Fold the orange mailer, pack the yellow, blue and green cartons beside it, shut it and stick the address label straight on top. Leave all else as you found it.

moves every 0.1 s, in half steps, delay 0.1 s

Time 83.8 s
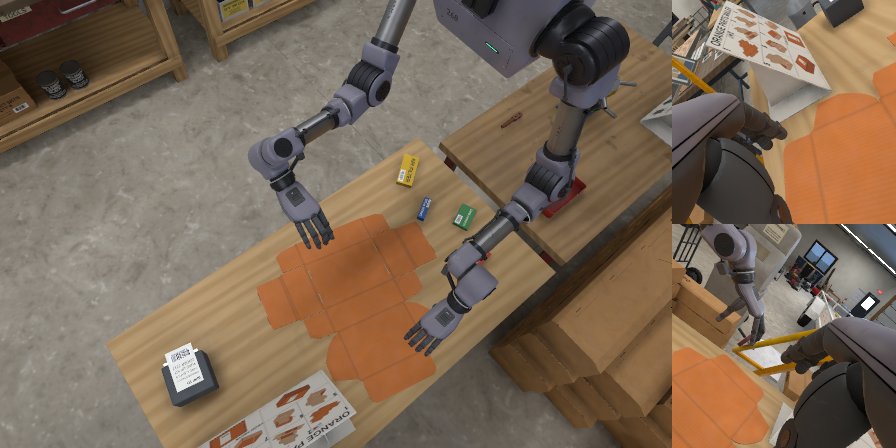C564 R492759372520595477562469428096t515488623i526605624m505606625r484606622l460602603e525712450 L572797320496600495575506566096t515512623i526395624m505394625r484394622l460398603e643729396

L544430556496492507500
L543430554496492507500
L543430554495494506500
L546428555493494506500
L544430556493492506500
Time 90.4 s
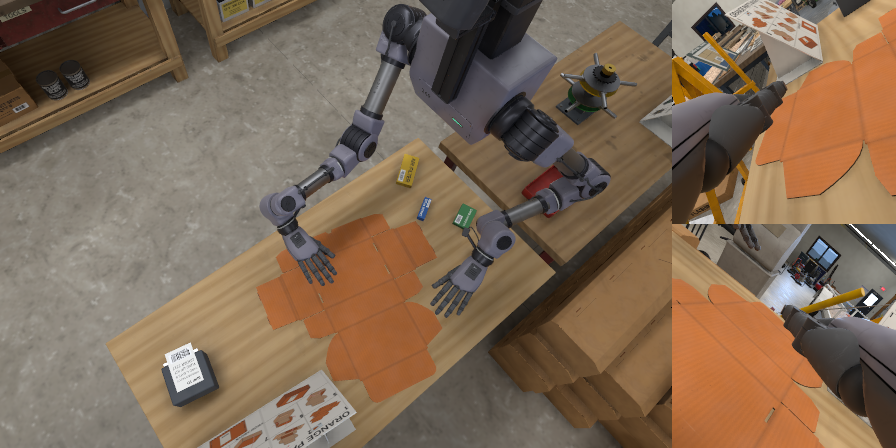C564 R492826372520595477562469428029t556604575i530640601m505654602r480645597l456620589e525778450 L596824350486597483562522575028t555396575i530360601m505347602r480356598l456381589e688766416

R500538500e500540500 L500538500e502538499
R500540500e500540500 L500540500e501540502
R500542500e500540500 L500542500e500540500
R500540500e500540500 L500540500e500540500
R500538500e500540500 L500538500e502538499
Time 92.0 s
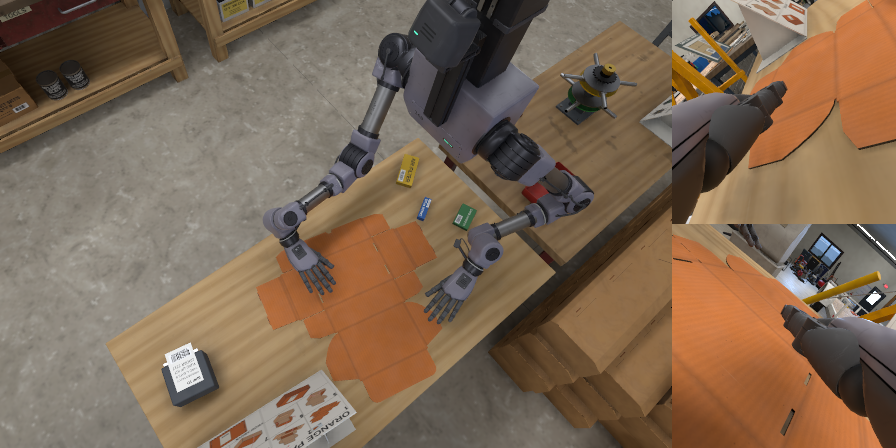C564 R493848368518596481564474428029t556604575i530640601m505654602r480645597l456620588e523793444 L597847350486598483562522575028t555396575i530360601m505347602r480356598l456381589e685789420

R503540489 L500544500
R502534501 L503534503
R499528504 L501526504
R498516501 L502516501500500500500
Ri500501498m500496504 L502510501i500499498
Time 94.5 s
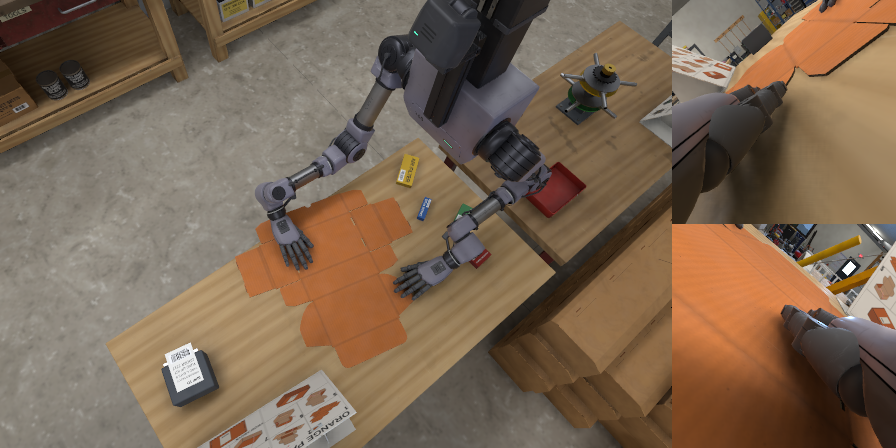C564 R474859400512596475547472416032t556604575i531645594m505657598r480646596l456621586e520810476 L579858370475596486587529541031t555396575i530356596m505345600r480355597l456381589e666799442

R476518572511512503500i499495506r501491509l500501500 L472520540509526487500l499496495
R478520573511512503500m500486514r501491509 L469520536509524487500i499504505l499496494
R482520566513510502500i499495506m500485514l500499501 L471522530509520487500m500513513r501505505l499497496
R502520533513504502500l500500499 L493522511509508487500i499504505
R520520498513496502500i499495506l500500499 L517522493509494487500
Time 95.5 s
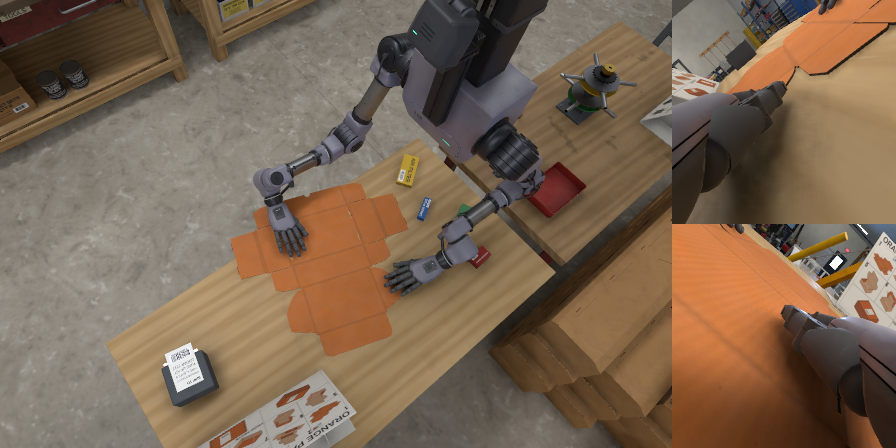C564 R472858406511596473544471415030t556604575i530643597m505653602r480642600l456623585e521811480 L575858370474596487588529537030t555396575i530356596m505345600r480355597l456380588e666801439

Li499505505
Rm500486513r501495505 Lm500515515
Ri500497503l500499501 Li499504504
R515524508r501496505l500499501 L514520506i499505504m500516515
R515524529516502504500m500487513r500496504l499502497 L512520513509500487500
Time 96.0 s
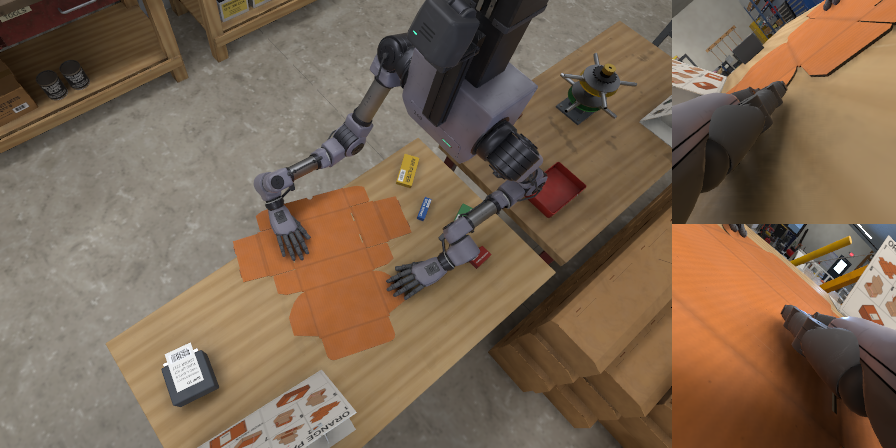C564 R473858405512596474545471416029t556604575i530642598m505653602r480642600l456619589e521811479 L575858369474596487588529539030t555396575i530356596m505345601r480355598l456380588e666801439

R515522550516504504500i500497502r500497503 L509518522509506489500i499505505
R512512548514502504500 L506510527511506488500i499506505m500516515
R507500538m500486514r500498503 L502500527511504486500
R501490523511500503500i500498503r500498503 L498490520507504489500i499505505r500503503
R498480515r500498502 L498482513505506490500m500513512
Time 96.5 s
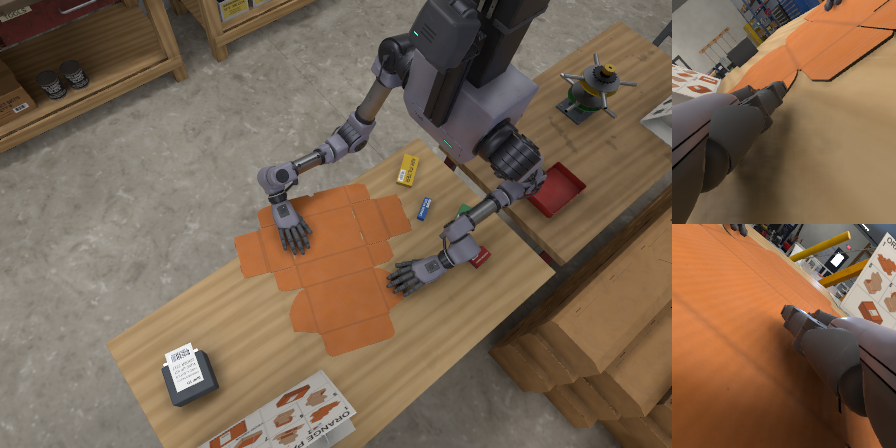C564 R474857411511596475543473414028t556604575i530641598m505652603r480643600l456620589e524813485 L575857371475596489589527536026t555396575i530361599m505349604r480358601l456380588e665801441

R498464509i500501499m500491508r500499500 L500466508i500498499m500511510r500498497
R499452504i500503497r500504495 L499454504i500496497m500506505r500496496
R500466500m500505495 L500468500m500495495r500496496
Rm500510490 L500488500i500497497m500487488r500497497
Rm500511489 Li500497497m500488488
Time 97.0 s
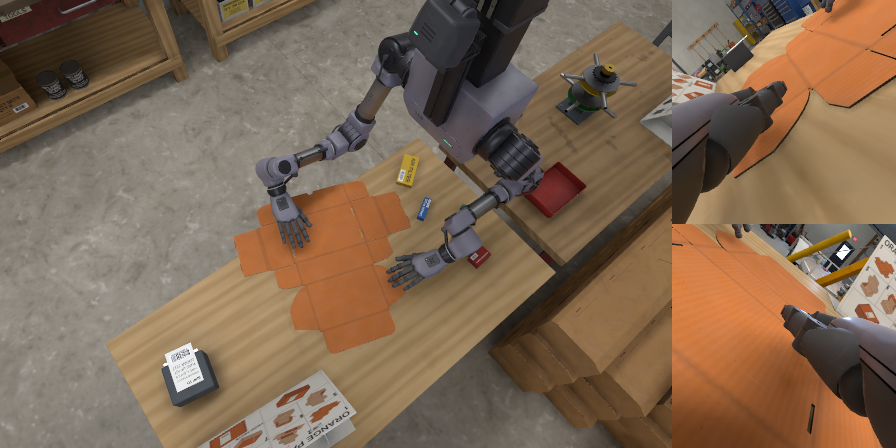C564 R474848413510597479543477413025t556604575i530643597m505644611r480641602l456620589e524813485 L575848373479597491591523535023t555396575i530359599m505357613r480356598l456379588e664801442

Li500498498m500492492
hold
hold
R489504503493508498500 L496498453499506504500l500501500
R477508507486516496500 L493498406498514509500
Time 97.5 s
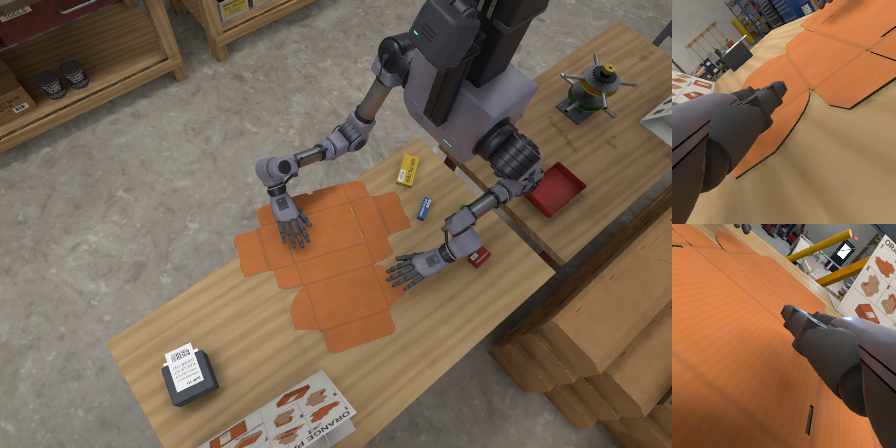C564 R474848413510597479543477413030t556604575i530643597m505653602r480642602l456620588e524813485 L575848373479597492591523535029t555396575i530357597m505347602r480355597l456379587e664801442

R476510503484520494500 L494494383497518509500
R474508504482520495500 L493494385499518511500l499497496
R472508511482520497500 L492496396499516511500l499496495
R472510511484520496500 L492498396497514509500
R475510507484518496500 L494496395497514509500
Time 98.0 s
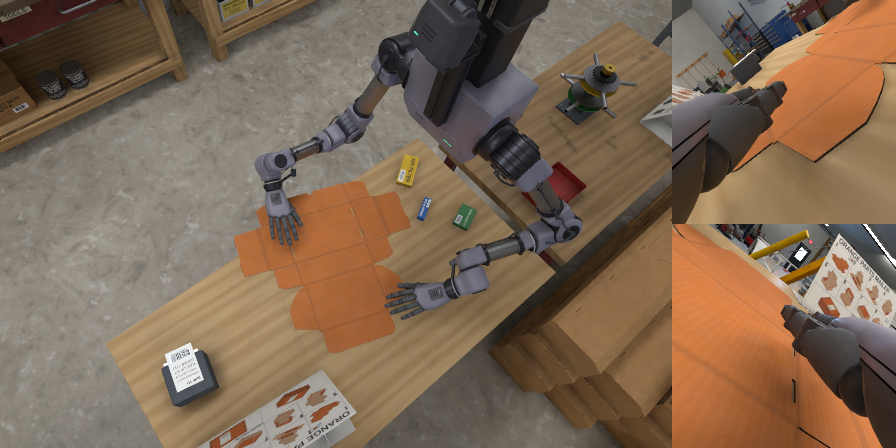C564 R466850415509592462524461411030t556604575i530643597m505653602r480642602l456620588e521813497 L572846342468595495593532519029t555396575i530357597m505347602r480355597l456381589e679789383

R475510507484518496500 L494496395497516509500
R475508507484518496500 L494498397498514509500
R475508507484516496500 L493496402498514509500
R483506507489512497500 L494494431498510507500
R493504504l500499501 L496496472
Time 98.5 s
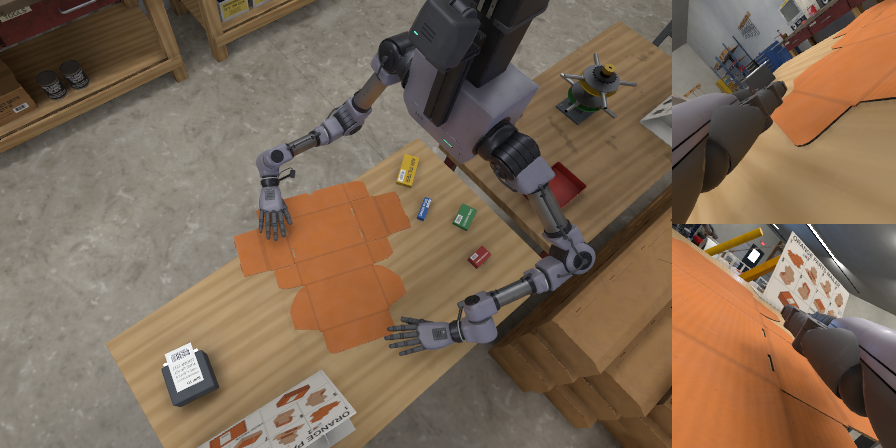C564 R460852416505586449509449414030t556604575i530643597m505653602r480642602l456620588e520813503 L570846316461592497592540506029t555396575i530357597m505347602r480355597l456381589e672781362

Rl500502497
L501502504
hold
hold
hold
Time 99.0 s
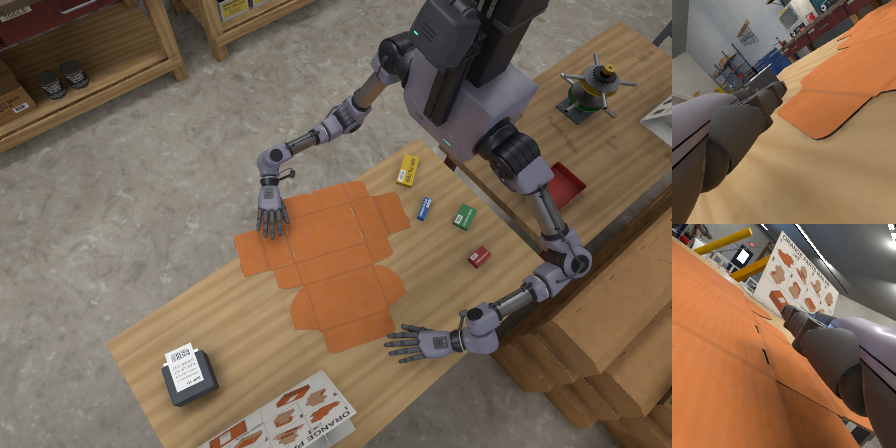C564 R459852416505585448507447415030t556604575i530643597m505653602r480642602l456620589e520813504 L570845313459591497591541505029t555396575i530357597m505347602r480355597l456381589e670781360

R501500498
hold
hold
hold
hold
B495495501
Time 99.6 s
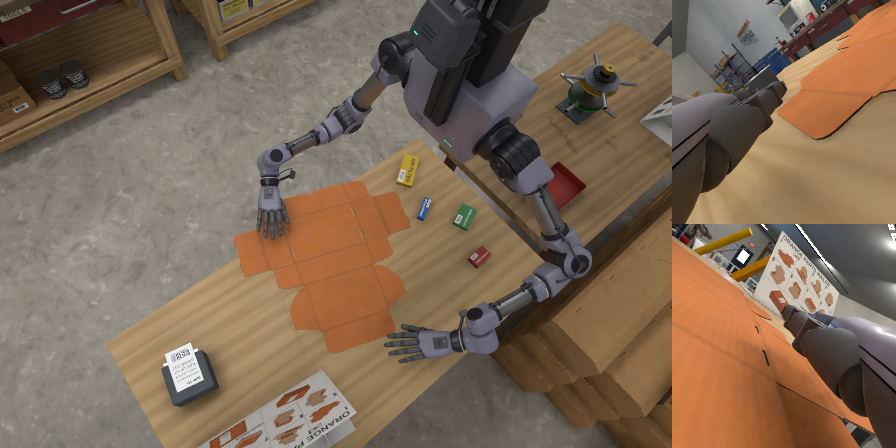C564 R459852416505585448507447415030t556604575i530643597m505653602r480642601l456620588e520813504 L570845313459591498591541505029t555396575i530357597m505347602r480355597l456381589e670781360

B486487504
R500502506500500500500 B477479506
R503502510 B470472508
B463466510
B459461512
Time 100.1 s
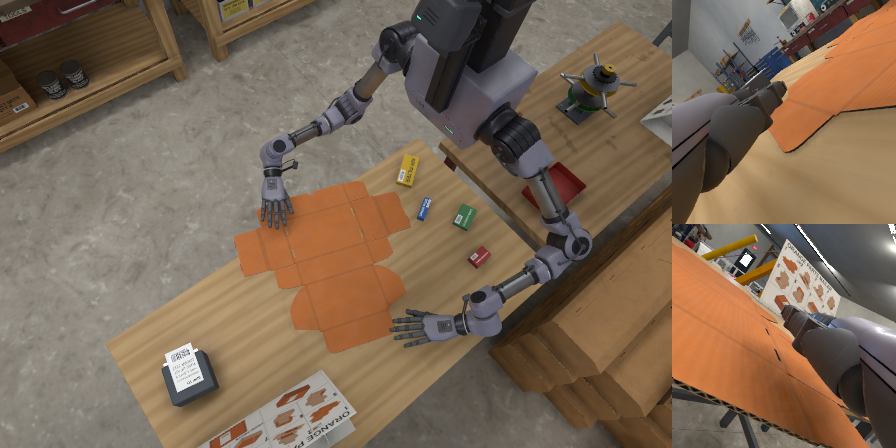C564 R462852428506585447509447416030t556604575i530643597m505653602r480642601l456620588e521813514 L575845327459591497591541507029t555396575i530357597m505347602r480355597l456381589e674781374

B456458513
B454456513
B454457512
B457459512
Rl500499501 B460463511
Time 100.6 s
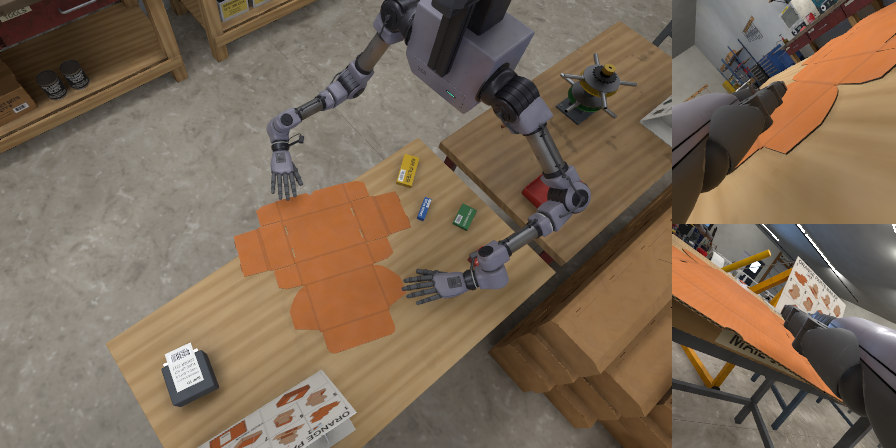C564 R470852458509585448513447416030t556604575i530643597m505653602r480642601l456620588e524813550 L587845364460591495591541511029t555396575i530357597m505347602r480355597l456381589e684781418

Rl500502497 B466468510
Rr500499500 B472473508
Rr500503496 B480481505
B489490503
L500498494500502500500
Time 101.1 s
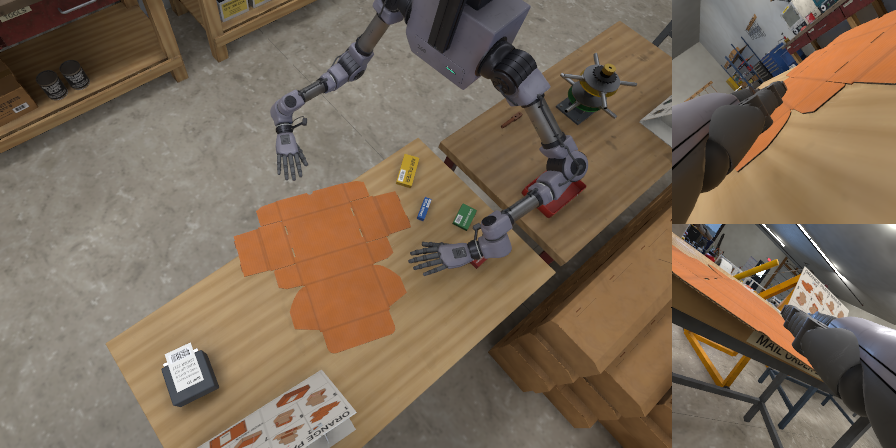C564 R472852474510585448515447416030t556604575i530643597m505653602r480641602l456620588e524813567 L592845383460591494590541514029t555396575i530357597m505347602r480355597l456381589e688781439

L500498494
hold
hold
hold
hold
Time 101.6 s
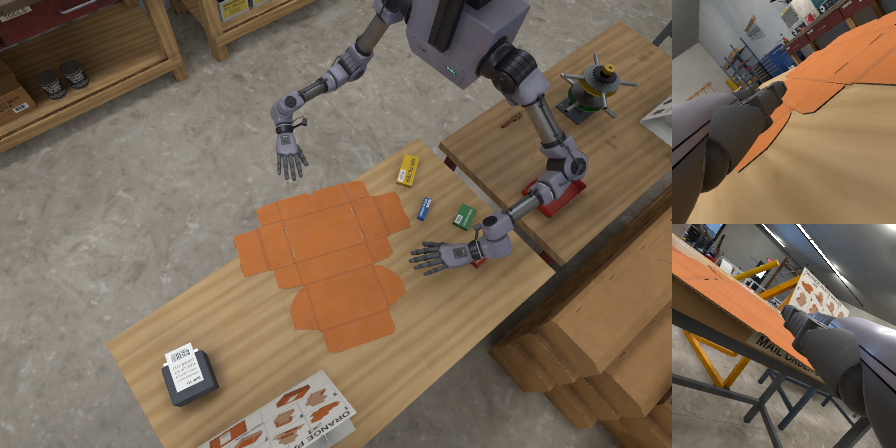C564 R472852473510585448515447416030t556604575i530643597m505653602r480642601l456620588e524813566 L592845382460591494590541513029t555396575i530357597m505347602r480355597l456381589e688781438

hold
R505538488 L502508499
R510576478500498500500 L504518499
R513586475 L503520497500498500500
R510572476 L503518497
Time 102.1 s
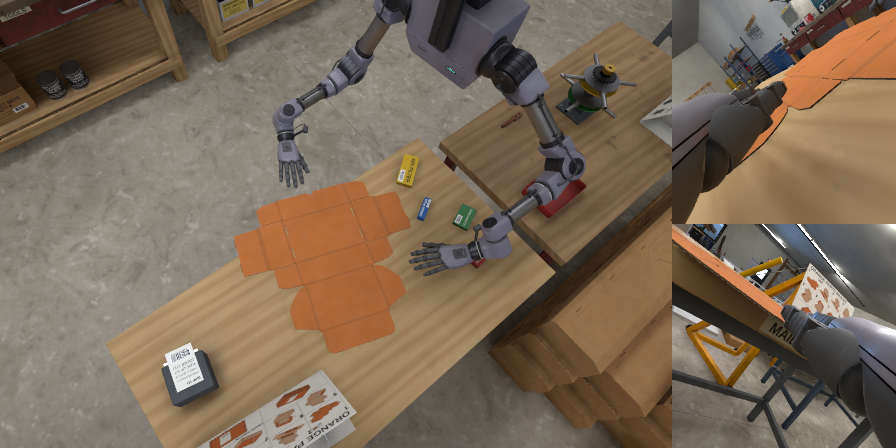C564 R474865469511585448516447417030t556604575i530643597m505653602r480642601l456620588e524813559 L593848381460591494590541514029t555396575i530357597m505347602r480355597l456381589e686783440

R510542470 L502520499
R513510461 L502520499
R515498454 L501518498
R516490457 L499512498
R510464472l500499501 L498510501
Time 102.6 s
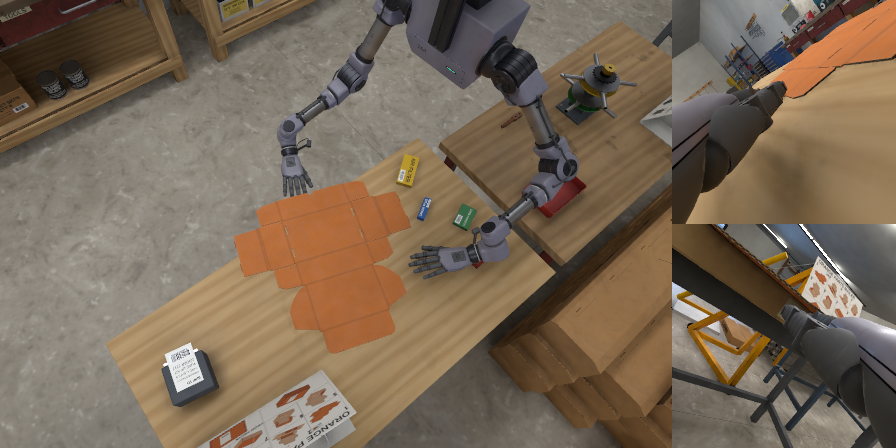C564 R478869459510585448516447417030t556604575i530643597m505653602r480642601l456620588e525812549 L593853381460591494590541514029t555396575i530357597m505347602r480355597l456381589e684787441

R504440486l500502497 L498510501
R501430496r500499500 L498510501
R502424493r500503496 L498510499500498500500
R503426491 L498510499
R503426491m500501499 L498510499
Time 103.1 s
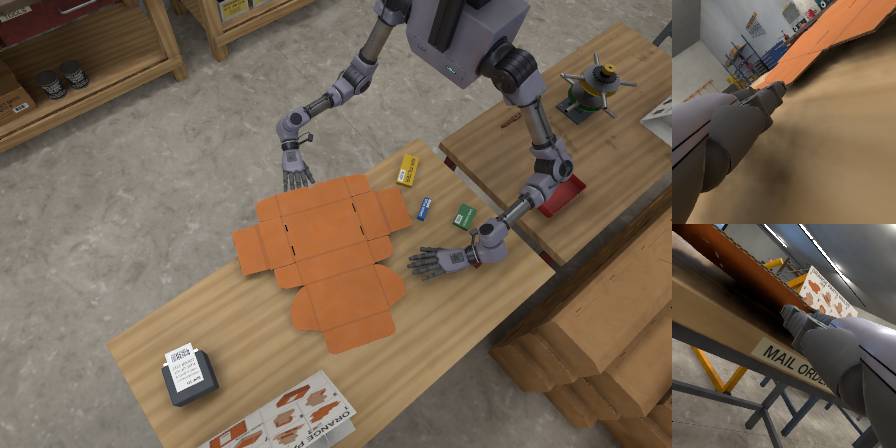C564 R478850456510585448516447417030t556604575i530643597m505653602r480641602l456620588e529813551 L593856381460591494590541515029t555396575i530357597m505347602r480355597l456381589e682790443

R503426489 L498510499
R504428486 L496508499
R506428484 L496508499
R506430484 L498510499
R505428482 L498510499
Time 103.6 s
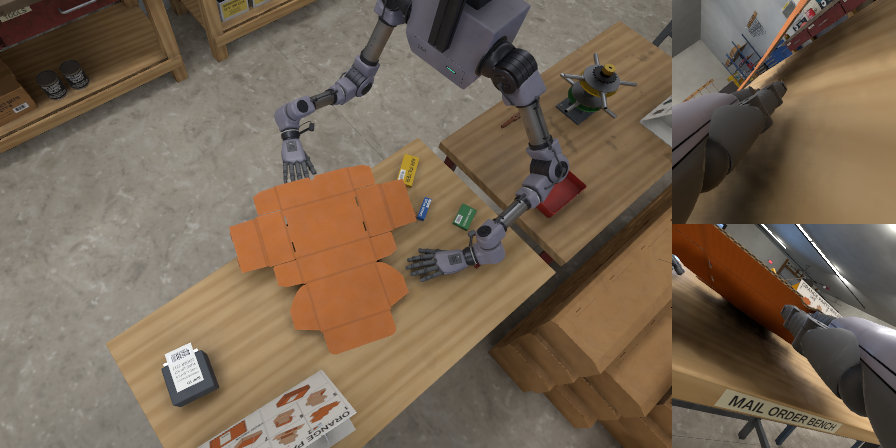C564 R480830452510585448516447416030t556604575i530643597m505653602r480642601l456620588e530813547 L592858381460591494590541515029t555396575i530357597m505347602r480355597l456381589e680793444

R505432482 L496508499
R503460489
L500502500
R502500499
Rm500501498
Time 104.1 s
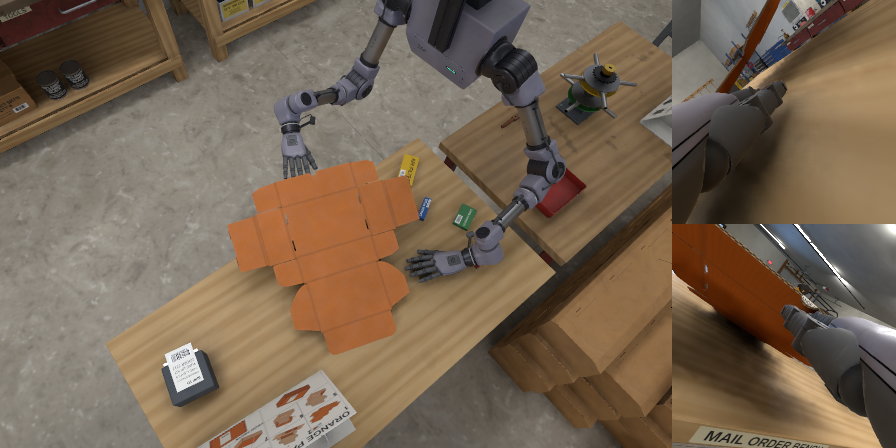C564 R481821450510585448516447417030t556604575i530643597m505653602r480642601l456620588e530812543 L591859381460591493590541515029t555396575i530357597m505347602r480355597l456381589e678794444

R500500500
L491500498
Rm500501499 L463500494
Rm500499500 L434500490
Rm500500501 L421500488
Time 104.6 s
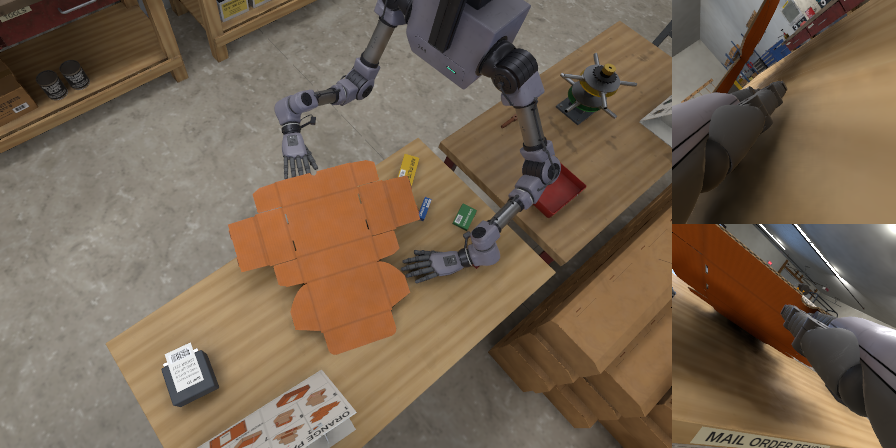C564 R481821450510585448516447417030t556604575i530643597m505653602r480642601l456620588e530812543 L584860379460591494590541515029t555396575i530357597m505347602r480355597l456381589e671799445

Rl500499501 L421500488
Rm500500501l500502497 L425502487
R501508502m500501499 L423500488
R495540512m500502498 L423500488
R493574519m500502497r500499500 L430500490
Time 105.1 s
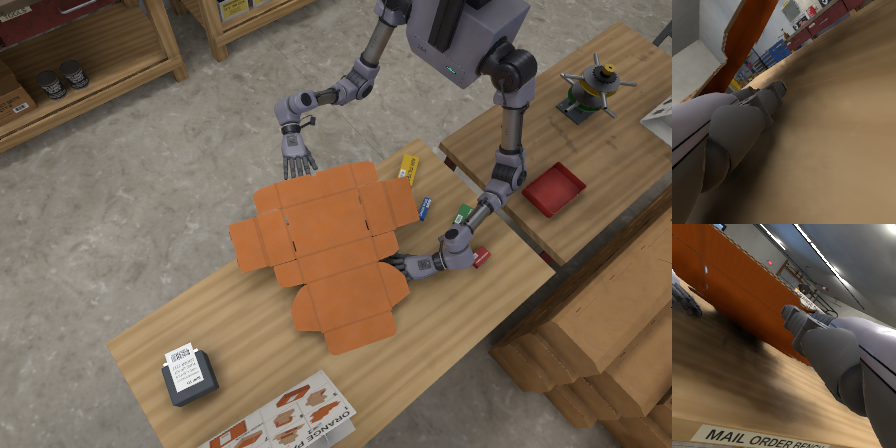C564 R480825451510585448516447417030t556604575i530643597m505653603r480642601l456620589e530812545 L563860376460591494590541515029t555396575i530357597m505347602r480355597l456381589e649808445

R492590523m500502497r500503496 L459500496
R494590521
R496590516 L504500499
R496592514
R495588512
